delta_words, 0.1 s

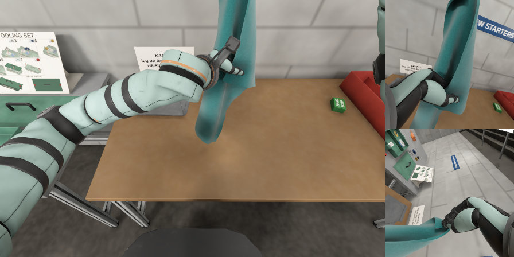R 82 26 430, 0 82 57, -82 -33 47, 0, tips 11 39 103, 17 37 103, 3 45 106. L 109 237 376, 85 47 25, 28 0 -96, 0, tips 13 -30 105, 18 -43 106, 3 -40 106. Base. Head 0 49. Camera 1467, 0 78 63, 100 0 0

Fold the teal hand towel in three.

R right 0t508534476i498482488m501485492 L right 0 open 1t507457473i496528483m502514491 B500500500 E501500
